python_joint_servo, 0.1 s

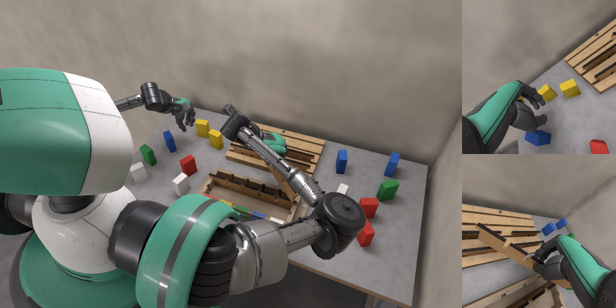R joints 63 39 -70 111 32 -109 101, 484 -156 120, -1 0 -100, 73 -69 0, 2, tips 15 42 124, 24 59 125, 7 59 125, -10 40 59, -21 40 54. L joints 59 49 -63 107 40 -74 54, 537 169 115, -1 0 -100, -100 0 1, 16, tips 15 -31 125, 24 -62 126, 6 -62 125, -10 -40 66, -22 -39 59. Torso joints 321. Base. Camera -146 -391 882, 59 34 -73, 42 -90 -8
right.servo_j([1.096, 0.673, -1.215, 1.931, 0.555, -1.899, 1.758])
right.gripper.move(0.002)
right.move_thumb(0.015, 0.042, 0.124)
right.move_index(0.024, 0.059, 0.125)
right.move_middle(0.007, 0.059, 0.125)
right.move_ring(-0.010, 0.040, 0.059)
right.move_little(-0.021, 0.040, 0.054)
left.servo_j([1.024, 0.851, -1.091, 1.863, 0.702, -1.287, 0.943])
left.gripper.move(0.016)
left.move_thumb(0.015, -0.031, 0.125)
left.move_index(0.024, -0.062, 0.126)
left.move_middle(0.006, -0.062, 0.125)
left.move_ring(-0.010, -0.040, 0.066)
left.move_little(-0.022, -0.039, 0.059)
torso.move(0.321)
base.move(0.000, 0.000, 0.000)

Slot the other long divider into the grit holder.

right.servo_j([1.094, 0.703, -1.214, 1.986, 0.562, -1.883, 1.724])
right.gripper.move(0.000)
right.move_thumb(0.017, 0.053, 0.120)
right.move_index(0.023, 0.053, 0.123)
right.move_middle(0.006, 0.055, 0.123)
right.move_ring(-0.010, 0.041, 0.058)
right.move_little(-0.021, 0.041, 0.052)
left.servo_j([1.024, 0.851, -1.092, 1.865, 0.701, -1.288, 0.944])
left.move_ring(-0.010, -0.040, 0.065)
left.move_little(-0.021, -0.040, 0.058)
